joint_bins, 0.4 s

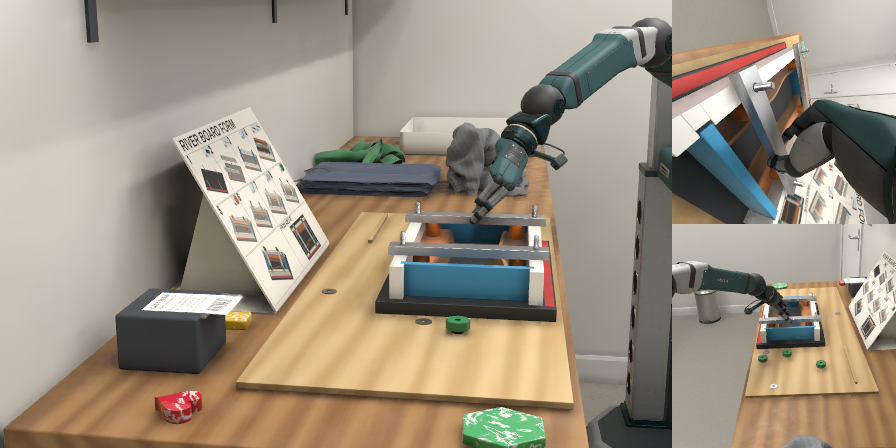R joints 39 57 55 19 -49, 673 -520 95, -2 -57 -82, 100 -4 0, 12, tips 15 27 124, 15 64 125, 7 45 63. Torso joints 595. Base. Camera 2313 -494 462, -96 -16 -23, -16 99 -1

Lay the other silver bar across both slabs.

128 128 128 128 128 37 126 107 134 125 148 135 128 128 128 128 128 128 128
